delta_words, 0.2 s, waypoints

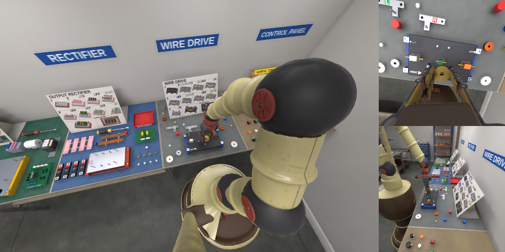R 112 759 361, 0 100 1, 92 -1 40, 43. Base. Camera 1730, 0 86 51, 100 0 0

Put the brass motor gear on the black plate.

R left 2 down 13 near 18 tipnear 1 cw 1 close 9
